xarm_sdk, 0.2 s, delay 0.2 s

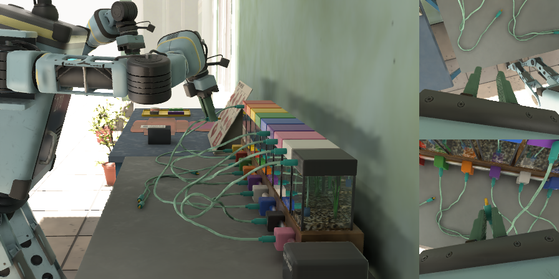R 516 -17 1069, 31 14 -94, 40 -92 0, 12. L 279 411 1172, 19 -9 -98, -45 -89 0, 30. Base. Camera 420 -1527 1294, 6 98 -19, 100 -6 1
right.set_servo_cartesian([516.1, -17.2, 1069.5, -179.9, -19.8, 23.7])
right.set_gripper_position(93)
left.set_servo_cartesian([279.3, 410.8, 1171.7, -179.8, -12.2, -26.8])
left.set_gripper_position(234)
base.move(0.0, 0.0, 0.0)

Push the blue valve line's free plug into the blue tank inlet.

right.set_servo_cartesian([607.0, 7.4, 1048.1, -180.1, -20.3, 2.7])
right.set_gripper_position(3)
left.set_servo_cartesian([279.2, 410.9, 1171.5, -179.9, -12.3, -26.8])
